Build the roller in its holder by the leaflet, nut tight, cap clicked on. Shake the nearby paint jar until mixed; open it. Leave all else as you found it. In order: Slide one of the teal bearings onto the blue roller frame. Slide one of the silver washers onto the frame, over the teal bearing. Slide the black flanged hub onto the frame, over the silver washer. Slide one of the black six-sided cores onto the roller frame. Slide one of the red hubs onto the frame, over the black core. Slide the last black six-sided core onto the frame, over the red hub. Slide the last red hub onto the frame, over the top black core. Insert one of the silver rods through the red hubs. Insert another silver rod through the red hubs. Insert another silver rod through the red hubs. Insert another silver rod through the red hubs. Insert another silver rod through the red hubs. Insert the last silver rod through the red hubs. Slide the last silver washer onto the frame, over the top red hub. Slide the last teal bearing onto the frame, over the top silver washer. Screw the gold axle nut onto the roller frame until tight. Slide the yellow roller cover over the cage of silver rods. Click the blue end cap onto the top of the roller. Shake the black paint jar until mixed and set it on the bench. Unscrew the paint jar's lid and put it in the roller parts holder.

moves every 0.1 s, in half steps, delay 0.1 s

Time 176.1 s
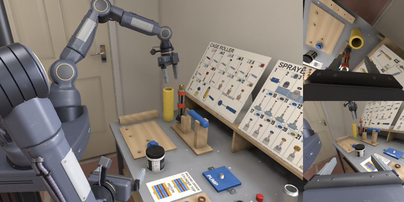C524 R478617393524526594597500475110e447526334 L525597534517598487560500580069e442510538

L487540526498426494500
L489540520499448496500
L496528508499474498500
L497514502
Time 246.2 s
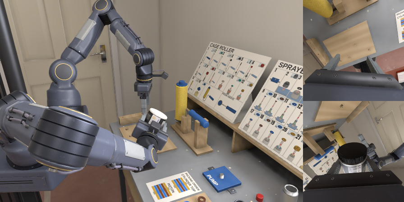C524 R502603443516500599418444513071e464550335 L492613487500600500486500401084e448512536

R498496501521500617500
R497496500520500616500
R497498500519500614500
R498498501520500616500
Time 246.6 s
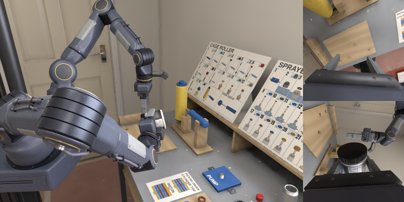C524 R502603443516500599492400501071e466545340 L492613487500600500486500401084e448512536

R498498501519500618500
R498498501519500618500
R498498501519500614500
R497498500517500598500
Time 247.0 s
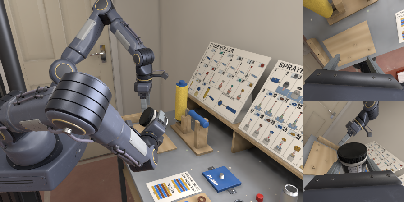C524 R502603444516500599572431488071e468540345 L492613487500600500486500401084e448512536

R497498500503500518500
R497496500489500432500
R497496500482500391500
R497498500481500386500e495514486
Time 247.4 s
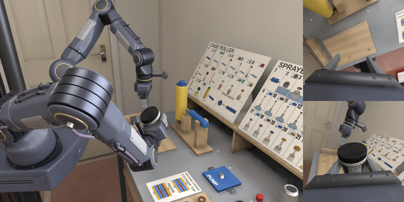C524 R502603443516500599581443487071e469540345 L492613487500600500486500401084e448512536

R498498501481500382500
R498498501481500382500
R497498500481500382500
R497498500481500382500
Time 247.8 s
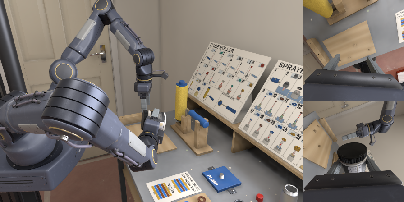C524 R502603444517500599509400499071e467543341 L492613487500600500486500401084e448512536

R497498500481500382500
R497496500481500382500
R497496500481498382500
R498498501483500399500
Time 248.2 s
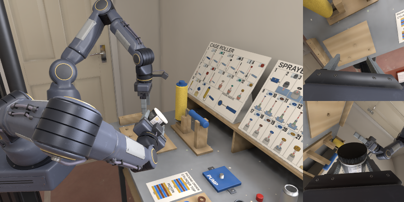C524 R502603443517500599428431512071e464549336 L492613487500600500486500401084e448512536

R500498500496500481500
R497498500512500570500e512474521
R497498502518500609500
R497498502520500616500
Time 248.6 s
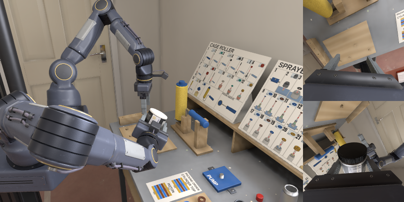C524 R502603443516500599418444513071e464550335 L492613487500600500486500401084e448512536

R498496501520500616500
R499498498519500614500
R497498500519500614500
R498498501520500616500
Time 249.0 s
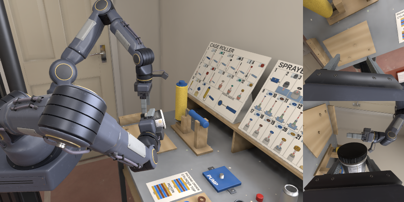C524 R502603443516500599492400502071e467544341 L492613487500600500486500401084e448512536

R498498501520500616500
R498498501519500618500
R497498500520500620500
R497496500518500609500
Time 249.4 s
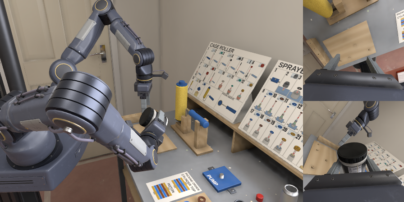C524 R502603443516500599571431489071e469540345 L492613487500600500486500401084e448512536

R497498500511500568500
R498498501504500524500
hold
hold
